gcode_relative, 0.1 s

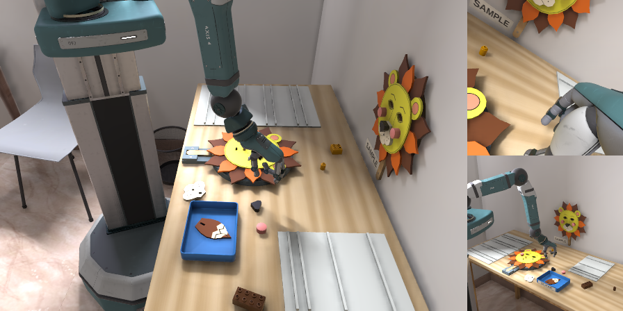R 420 388 81, -1 0 -100, 71 71 0, 26, tips 15 19 124, 15 75 125, 7 43 74. Base. Camera 1037 86 695, -74 25 -62, 32 95 0

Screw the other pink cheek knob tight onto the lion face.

G91 G1 X19.8 Y-10.4 Z-0.9 A-0.1 B0.2 C-2.4 S25.7
